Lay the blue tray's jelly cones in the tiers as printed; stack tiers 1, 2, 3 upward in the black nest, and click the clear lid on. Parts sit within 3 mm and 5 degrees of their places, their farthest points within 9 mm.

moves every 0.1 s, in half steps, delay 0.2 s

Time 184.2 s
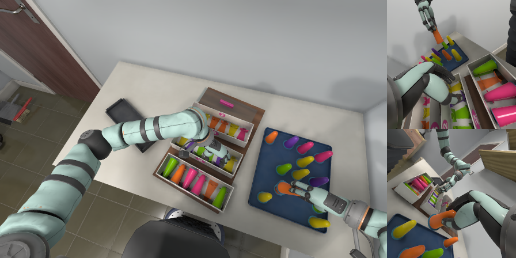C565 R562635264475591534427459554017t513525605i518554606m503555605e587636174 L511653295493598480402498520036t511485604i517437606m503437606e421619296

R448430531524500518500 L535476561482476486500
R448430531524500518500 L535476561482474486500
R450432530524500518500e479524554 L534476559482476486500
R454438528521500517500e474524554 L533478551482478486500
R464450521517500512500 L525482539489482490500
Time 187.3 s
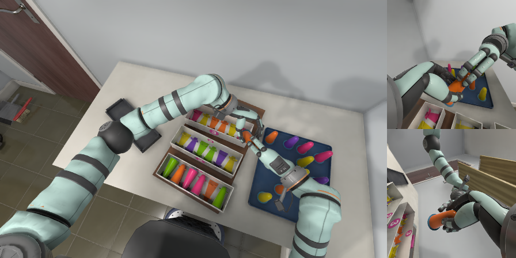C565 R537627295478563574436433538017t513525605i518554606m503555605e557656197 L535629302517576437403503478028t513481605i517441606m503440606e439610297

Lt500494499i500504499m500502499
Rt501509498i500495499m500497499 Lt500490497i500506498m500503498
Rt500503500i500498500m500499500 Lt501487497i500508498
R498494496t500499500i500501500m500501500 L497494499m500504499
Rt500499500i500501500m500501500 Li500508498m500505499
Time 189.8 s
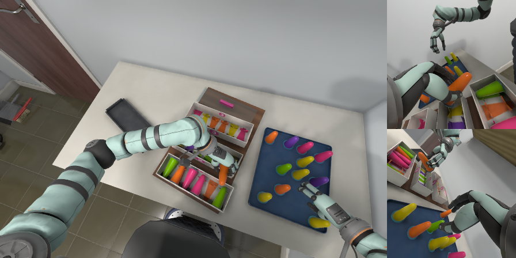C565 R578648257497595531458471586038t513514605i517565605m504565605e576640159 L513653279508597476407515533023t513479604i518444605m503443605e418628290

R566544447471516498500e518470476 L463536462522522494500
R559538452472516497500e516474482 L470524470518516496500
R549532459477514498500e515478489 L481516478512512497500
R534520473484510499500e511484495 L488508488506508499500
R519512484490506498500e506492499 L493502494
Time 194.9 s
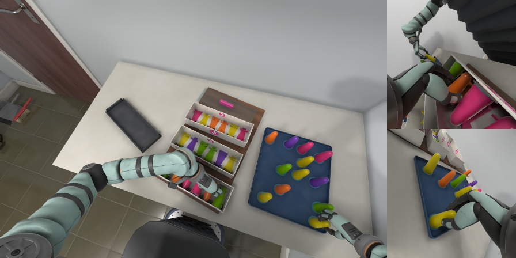C565 R598673240500600500473500596017t513524604i518554605m503554605e576637153 L504678270511599497416511554032t511483604i517439605m503439605e410642276

hold
hold
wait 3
R497490499 L499496498
R497480499 L497490499
R495466503498500501500e514488502 L496478500
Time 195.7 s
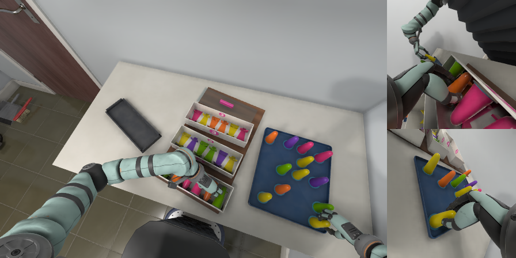C565 R598672240500600500473500596017t513525604i518554605m503555605e576637153 L505678270511599497416511554032t511483604i517439605m503439605e410642276

R490454507497500504500e523482507 L496464500
R479450521493500508500e537474518 L497446499502500499500
R466452536488500512500 L501434497503502496500
R456458547486500518500 L514436493507502490500
R448464555483500521500 L529446486512502483500
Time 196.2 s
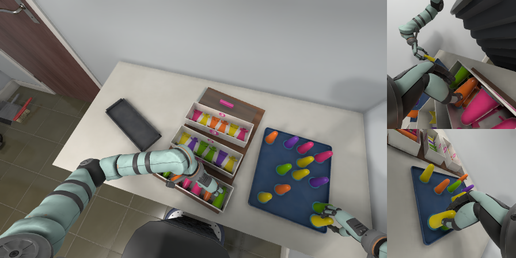C565 R594662245495600494473504596017t513525604i518554605m503555605e585631157 L505667270512599498417512554032t511483604i517439605m503439605e410637281

R443468558482500522500 L540460481518504476500
R440468561482500522500e539480583 L547472478520506473500e528528476
R440468561482500524500e528486588 L551480476522504472500
R438468562481500525500e521486592 L553482477524504471500
R438470562481500525500e513488593 L553482475523506469500
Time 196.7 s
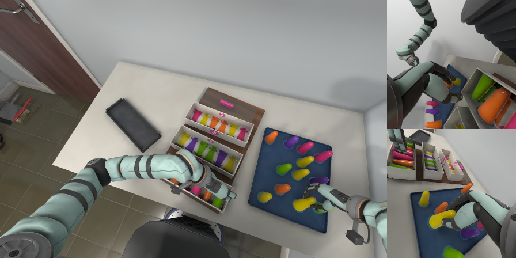C565 R578654261475594477471516595017t513525604i518554605m503555605e596623178 L517657266533593513422519560032t512483604i517439605m503439605e417641278

R439470564482502522500e504490593 L553484475523506469500
R439470564482502522500e497494592 L553484477524504471500
R440470561482500524500 L553484477524504471500
R443472558482500524500 L551486476522504472500
R446474554483500521500 L546486481520504473500
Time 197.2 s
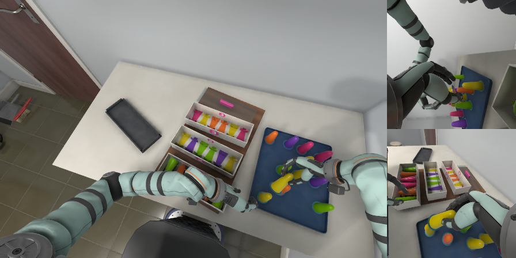C565 R562646278456580460467527590017t513525604i518554605m503555605e597620203 L534653260558576530432525569032t512483604i517439605m503439605e425648268

R458480542487500515500 L534488484517504479500
R471484527493502510500 L521490488511504486500
R482490513498502505500 L512494492505502491500
R491494504499500503500 L505496496
L501496497502500499500
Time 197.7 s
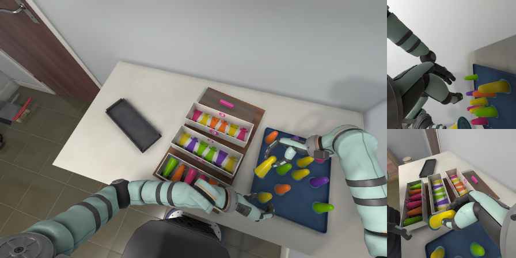C565 R552641287446569452463532587017t513525604i518554605m503555605e594618217 L543650257570561537438527574032t512483604i517439605m503439605e430650264

hold
hold
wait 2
R499498489502500499500 L496490506501502502500t501503500i500496500m500497500
R501498479504498498500 L498484519502502504500
R504500465505496496500 L501474535502504510500
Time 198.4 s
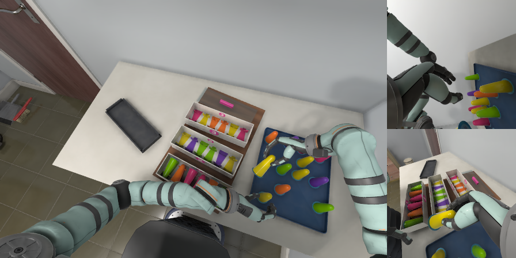C565 R552641287446569452463532587017t513525604i518554605m503555605e594619216 L543650257570561537438526574032t512483604i517439605m503439605e430649265

R506502455506496495500 L505470548504506514500
R505502458505496497500e506510462 L513482551505504511500e519440568
R503500468504496498500 L519494542503504507500e518448553
R500498482 L516502530502502504500e517468527
R498498492 L510504517501500502500e511486508
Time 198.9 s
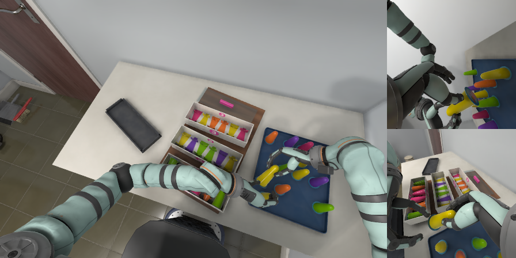C565 R554643278449573454461529588017t513525604i518554605m503555605e597620207 L546645268566565537439518577038t512486604i517435605m503436605e435637280

L505502506
hold
hold
hold
L499500498t500494500i500505500m500505500
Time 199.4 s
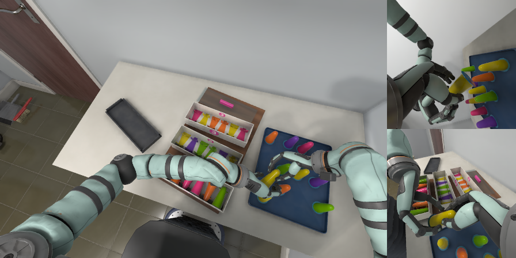C565 R554643276450573454461528587017t513525604i518554605m503555605e597620206 L548647272565566536439517578038t512486604i517435605m503436605e436635281

R497496499502500499500 L500500500i500509500
Li500504500m500505500
L497498499t500496500i500504500m500505500
Lt500496500i500503500m500505500
Lt500501500i500501500m500501500
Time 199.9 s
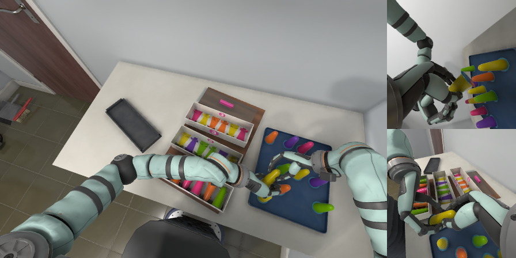C565 R554643277450574454461528588017t513525604i518554605m503555605e597620206 L549647272565566537439517578027t512481604i517442605m503441605e436635281

Rt501509497i500494498m500497499 Lt501496499i500502499m500501499
Rt500503500i500498500m500499500 L499496498t501491498i500504499m500502499
R497494499t500499500i500501500m500501500 L499494498t501488497i500506498m500503498
Rt500499500 Li500506499
Rt500499500i500502500m500502500 L496496497t501489498i500508499m501504499
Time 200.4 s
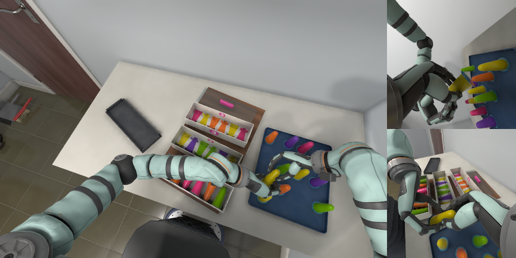C565 R554642277450574454461528588019t513523605i518555606m503555606e597620206 L549647272565566537439517578023t513478604i518443605m503443605e437635281

Rt500498500i500503500m500503500 Li500508498
R499496498t500495500i500506500m500506500
R501492502t500491500i500508500m500508500 Lt500488497i499509498m500505499
R504486505t500493500
R512476512 L496498502498500501500
